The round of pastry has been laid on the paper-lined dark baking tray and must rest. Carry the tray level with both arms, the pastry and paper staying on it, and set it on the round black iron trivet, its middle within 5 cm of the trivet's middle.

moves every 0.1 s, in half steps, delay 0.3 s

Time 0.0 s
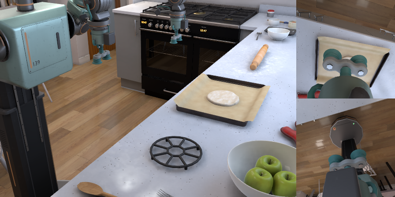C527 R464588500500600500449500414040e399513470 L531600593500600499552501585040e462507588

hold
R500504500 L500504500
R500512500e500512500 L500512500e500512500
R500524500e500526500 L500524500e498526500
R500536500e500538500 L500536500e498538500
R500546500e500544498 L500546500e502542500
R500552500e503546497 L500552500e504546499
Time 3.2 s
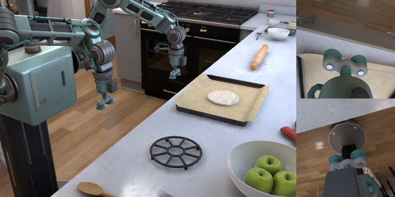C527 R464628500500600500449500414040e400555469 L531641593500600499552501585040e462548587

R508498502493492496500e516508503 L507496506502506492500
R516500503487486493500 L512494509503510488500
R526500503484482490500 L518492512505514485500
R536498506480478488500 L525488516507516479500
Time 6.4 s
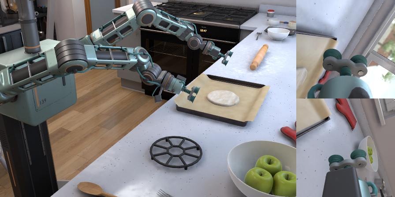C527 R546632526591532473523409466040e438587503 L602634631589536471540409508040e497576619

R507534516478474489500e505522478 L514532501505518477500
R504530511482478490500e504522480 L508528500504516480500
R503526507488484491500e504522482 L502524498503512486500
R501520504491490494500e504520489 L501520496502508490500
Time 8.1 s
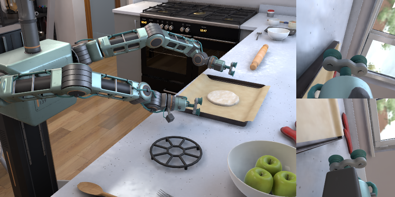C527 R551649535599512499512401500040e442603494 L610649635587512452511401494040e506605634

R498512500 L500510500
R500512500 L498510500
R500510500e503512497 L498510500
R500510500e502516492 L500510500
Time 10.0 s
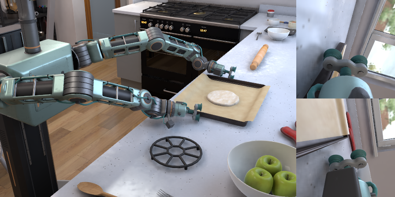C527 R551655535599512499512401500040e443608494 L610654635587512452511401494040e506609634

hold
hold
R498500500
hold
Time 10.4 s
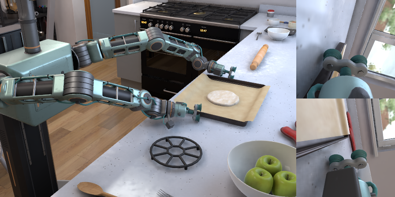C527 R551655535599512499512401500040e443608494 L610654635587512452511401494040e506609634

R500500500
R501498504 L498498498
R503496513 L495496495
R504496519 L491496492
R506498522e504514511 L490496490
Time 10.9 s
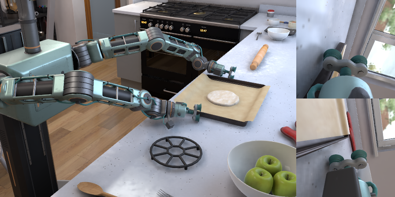C527 R551655535599512499512401500040e443608494 L610654635587512452511401494040e506609634

R505500524e504520509 L490498490
R506500522e504520509 L490500490
R504500517e502514509 L491500492
R503500513 L493498494
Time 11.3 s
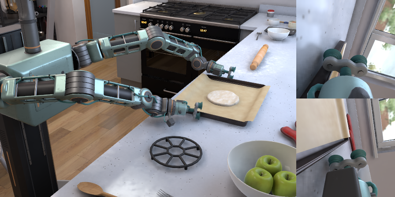C527 R552655538599512499512401500040e444610496 L608654633587512452511401495040e506607633

R502500511 L497498495
hold
hold
hold
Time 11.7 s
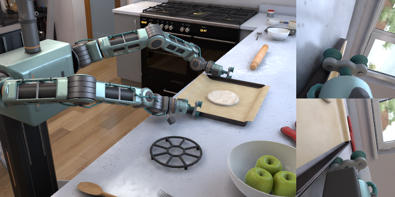C527 R553655542599512498512401500040e444613498 L606654631587512452511401494040e506605631

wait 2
R500500508 L499500496
R503500513 L496500491
R506500518 L493500486
R506500520 L492500482
R504498519 L492498480
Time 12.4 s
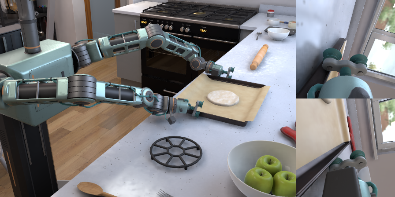C527 R554655542599512498512401500040e444613498 L606654631587512452511401494040e506605631

R506498522 L492498478
L493498476
R507498524 L493498474
R507496524505500497500 L493496474493502503500
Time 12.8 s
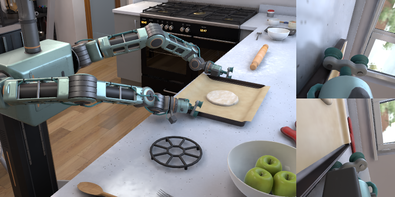C527 R554655543599513498513401502040e445613500 L605654631588513453510401493040e506604630

R507494524 L493492474
R507486524 L493486474492502500500
R507476524506502493500 L493476474
R505468524506502491500 L491468474492504500500
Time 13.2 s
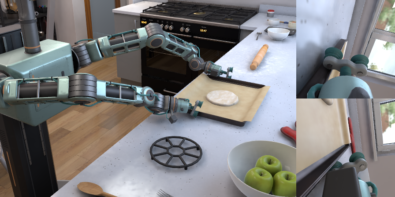C527 R554655543599513499513401503040e445613500 L605654631588513454510401492040e506603630

R503464525506502491500 L491462476490504498500
R505464526506502493500 L491462476488502497500
R505466526506502493500 L493462474488500497500
R505472526508502493500 L493468474488500497500
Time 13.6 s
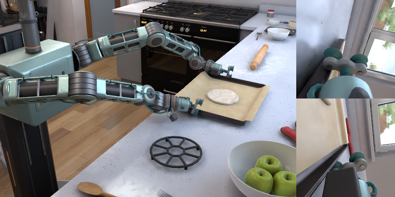C527 R555652542599512499512401505040e444610500 L605651631588512454509401492040e506601629

R505478526508502493500 L493476474
R505484526 L491482476
L491488476492502500500
hold
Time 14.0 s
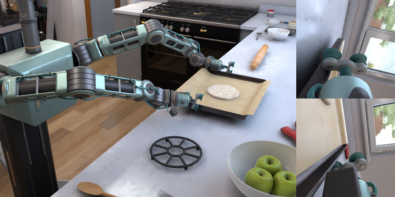C527 R555646542600509499509401506040e444607500 L605646631588508453506400493040e505599630

hold
hold
hold
R504494521 L490490471
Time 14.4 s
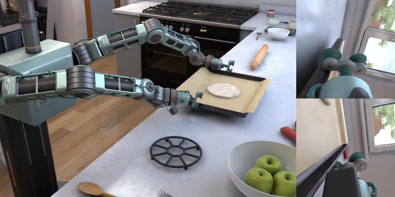C527 R555645543600509499509401507040e444606500 L605645631588508454505400493040e505598629

R501494516 L489490467
R498492510 L484488462
R493492505 L479488455
R488490497 L474488447
R486490491 L472486441
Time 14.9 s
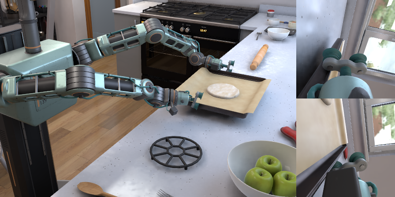C527 R554645542600509499509401507040e443606499 L605645630588508454505400493040e505597629

R481492482e495496474 L467486436
R477492475e491492465 L462488429
R474492468e489488465 L459488422
R473492464e487486465 L458490419
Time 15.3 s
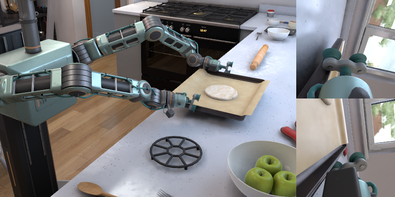C527 R550644535600509499509401507040e442602494 L601644624588508454505400493040e504593624

R473492462e485486464 L456490417
R473492462e485488466 L456492417
R471492461 L456492417
R471494461509502496500 L456492419
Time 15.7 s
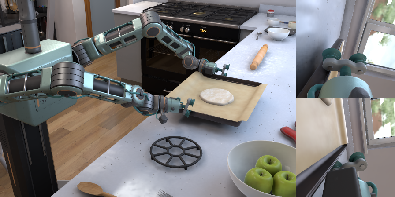C527 R543644524600509499509401507040e438597483 L594643612589508454505400494040e502587615

R473492462 L456494419
R473494462e480490469 L456494419
R473494462e480494467 L456494419
R472494459 L454494419
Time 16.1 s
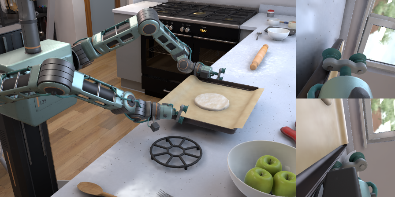C527 R536644511600509499509401506040e432591474 L587643599589508454505400494040e499581606

R472492459 L454494419
R472494459 L454494419e477476466
R474492460 L454494421
R473494462e479498473 L456494421
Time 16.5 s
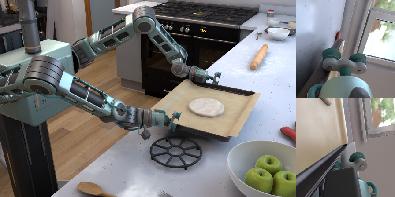C527 R528644498600509499509401506040e426586466 L579643586588508454505400494040e495577597

R474492460e478500471 L454496419
R474494460e477500473 L454496419
R474492460 L454496421
R474494460 L454496421e477476493
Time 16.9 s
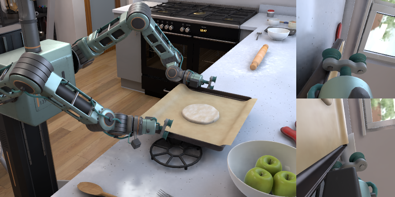C527 R522644487600508499508401507040e419583460 L572643575588508454505400494040e490572590

R476492460 L453496423e483476504
R476494460509502496500 L453498423e487480512
R476492460 L454498421e496486518
R474492460 L454496421e503492525
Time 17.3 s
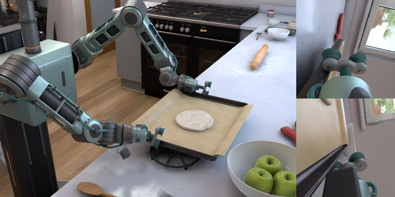C527 R513644472600509499509401507040e413581453 L564643560588508454505400494040e485568586

R476494460 L452498420e512500529
R477496462 L451500422e520512531
R480498467 L454500427e526522530
R482500472 L457502432491504502500e529530525
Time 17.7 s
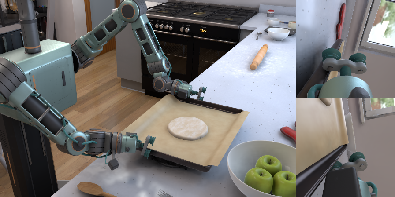C527 R506644459600509499509401506040e405581446 L556643547588507454505400494040e484564590

R486500479 L460500436e531534517
R489500483 L463500441e530536511
R494500489 L466500448e525534505
R497500493 L467502452e522534503
